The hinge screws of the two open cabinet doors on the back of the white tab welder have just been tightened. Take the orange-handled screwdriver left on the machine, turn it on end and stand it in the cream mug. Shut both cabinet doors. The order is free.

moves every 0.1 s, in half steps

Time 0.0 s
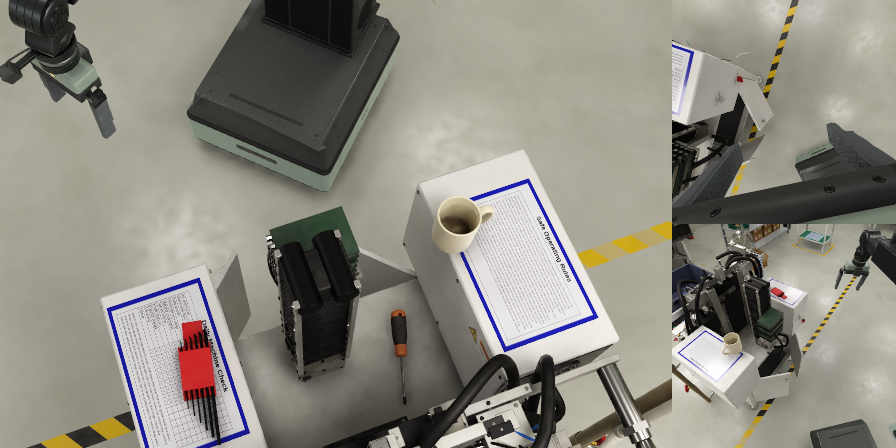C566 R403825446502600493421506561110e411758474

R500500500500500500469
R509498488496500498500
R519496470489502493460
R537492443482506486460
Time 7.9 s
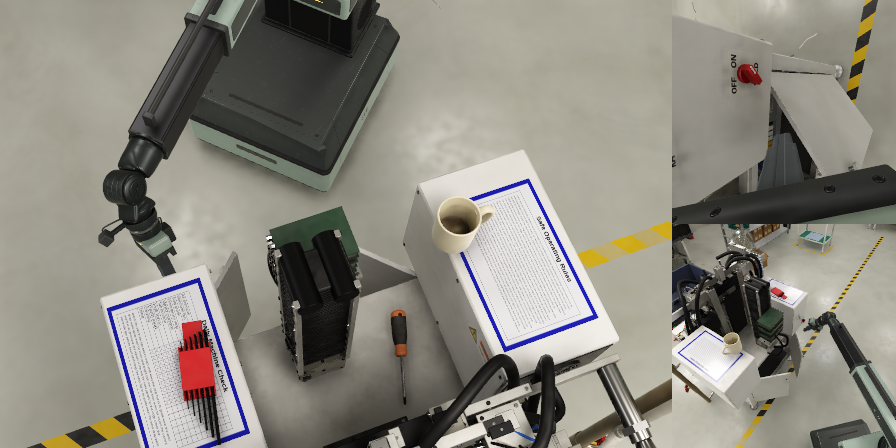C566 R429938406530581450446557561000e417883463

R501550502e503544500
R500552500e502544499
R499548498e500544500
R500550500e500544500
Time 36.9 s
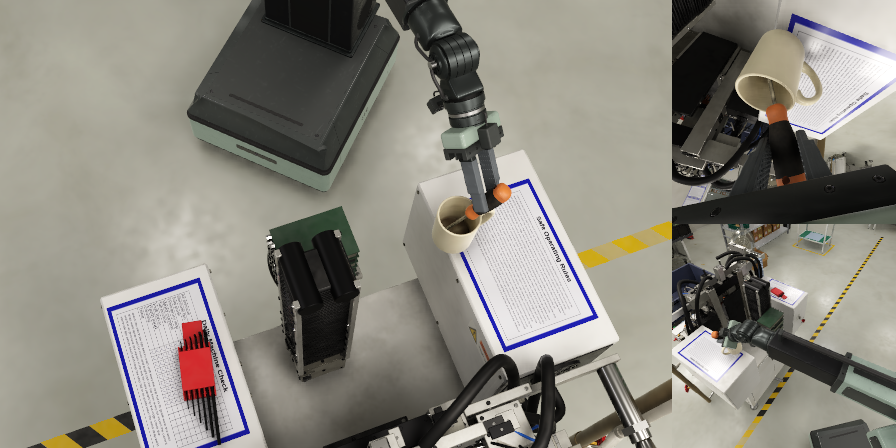C566 R578838412529566431567537564033e547794481

R500500500500500500540
R500500500500500500540
R500500500500500500540
R500500500500500500527
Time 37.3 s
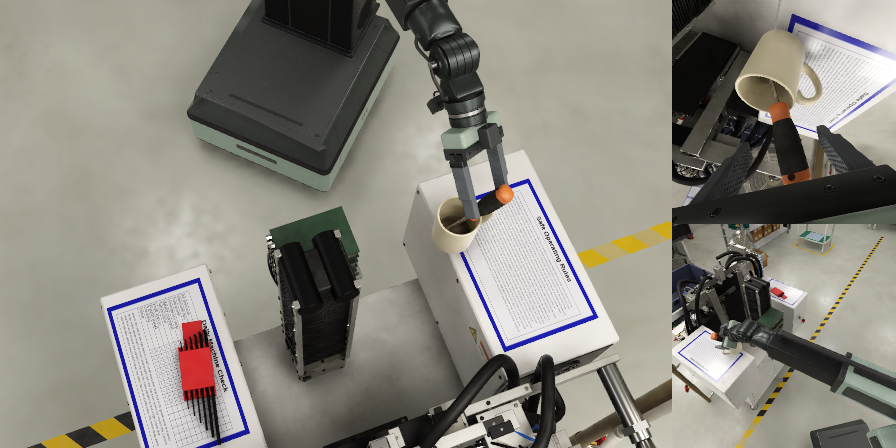C566 R578838412529566431567537564099e547794480

hold
hold
hold
R498498504
R495492514496500498500
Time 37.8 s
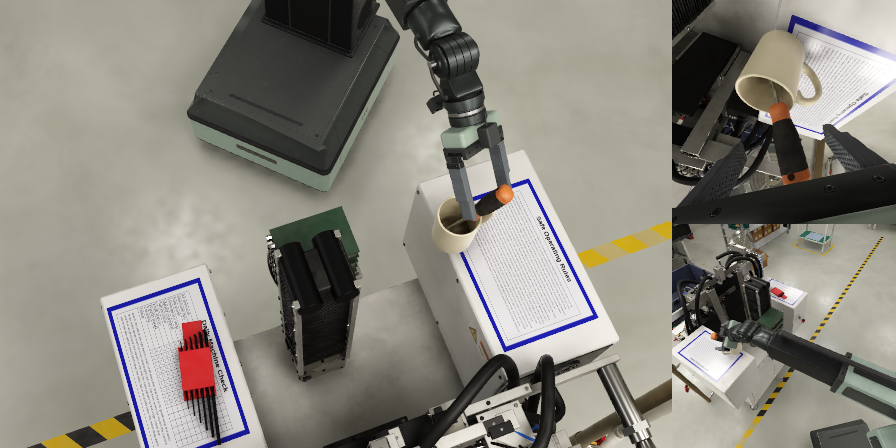C566 R578838412529566430568537564100e547794481

R490484526493500498500
R485478537489500496500
R480472549486500495500
R476466560484500492500
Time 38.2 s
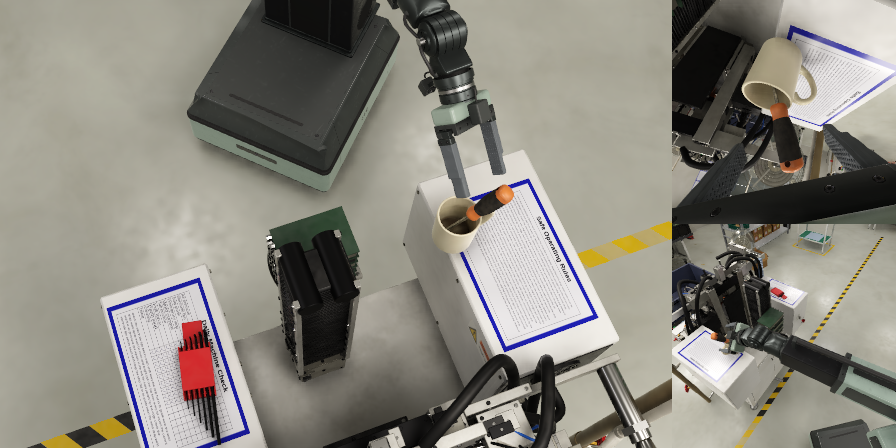C566 R574833421531558425569541560100e542794492

R474464561484500492500
R478468553485500494500
R484476541489500496500
R489482529492500496500
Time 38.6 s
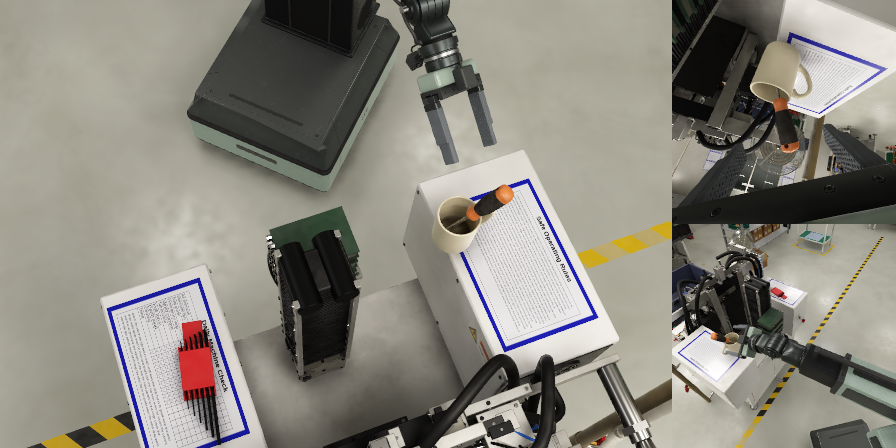C566 R570827432534549420571543556100e536794507

R492490516
R498496507
hold
hold
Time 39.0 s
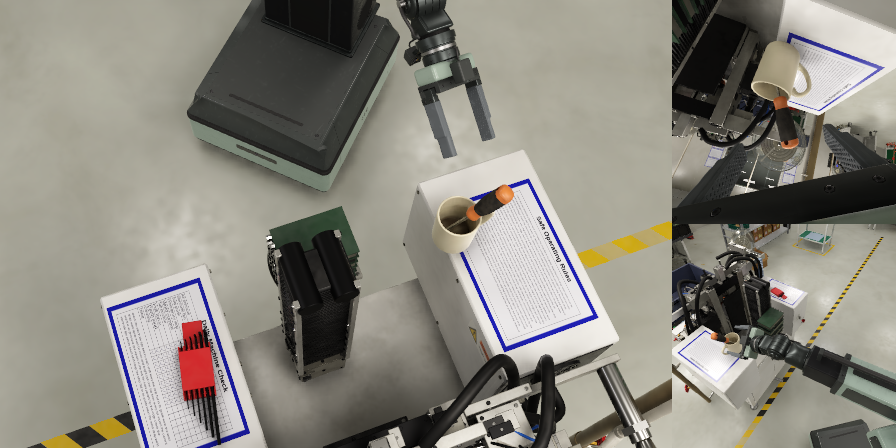C566 R569826434534548419571543556100e534794510

hold
hold
hold
hold
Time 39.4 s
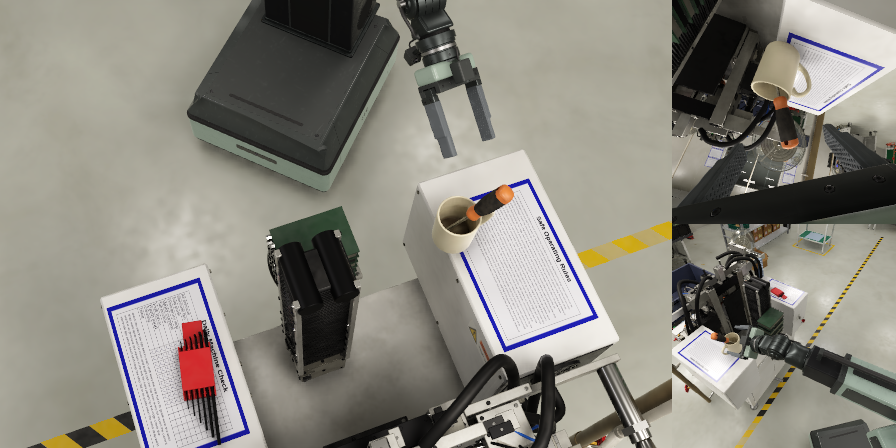C566 R569826434534548419571543556100e534794510

hold
hold
hold
hold
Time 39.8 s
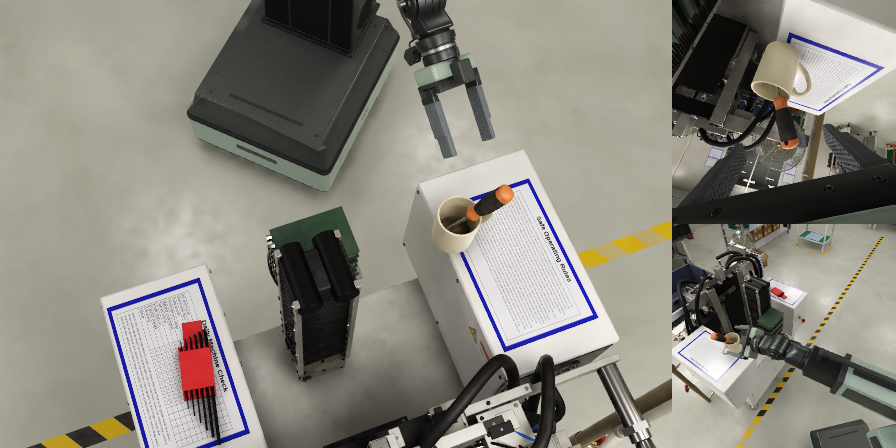C566 R569826434534548419571543556100e534794510

done
